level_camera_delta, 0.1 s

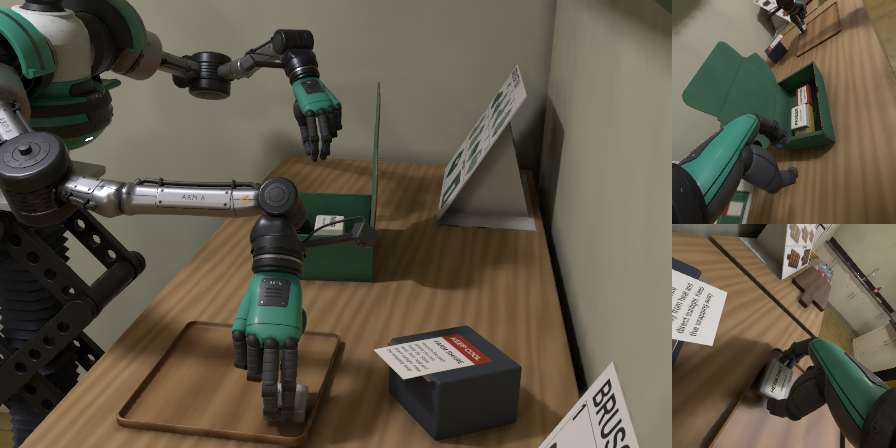R -50 503 879, -1 100 0, -5 -1 -100, 55, tips 15 12 125, 24 82 126, 6 82 125, -10 40 63, -21 39 57. L -34 388 1591, 10 100 0, -38 4 92, 35, tips 15 -22 124, 24 -72 125, 6 -72 125, -10 -40 67, -21 -39 60. Base. Camera 533, 1 32 95, 100 -2 0

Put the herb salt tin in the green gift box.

R500469500500500500485t501515499i499491499m500491499r500500498l500501499 L500500500500500500499t500500500i500500500m500500500r500500501l500500500 B500500500
